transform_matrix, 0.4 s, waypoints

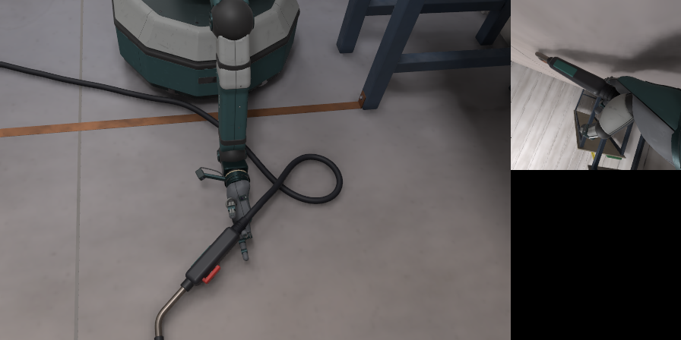R 742 -53 109, 77 -24 60, 64 25 -73, 71, tips 15 16 124, 25 139 103, 3 65 127. Base. Camera 1254 -224 1102, -54 20 -81, 22 97 10
matrix: -0.024 0.641 0.767 0.742 -0.939 0.250 -0.238 -0.053 -0.344 -0.725 0.596 0.109; gripper: 0.071; thumb: 0.015 0.016 0.124; index: 0.025 0.139 0.103; middle: 0.003 0.065 0.127
base: 0.000 0.000 0.000

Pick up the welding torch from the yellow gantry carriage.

matrix: -0.005 0.607 0.795 0.726 -0.941 0.266 -0.208 -0.027 -0.338 -0.749 0.570 0.113; gripper: 0.068; index: 0.025 0.135 0.106; middle: 0.004 0.063 0.127
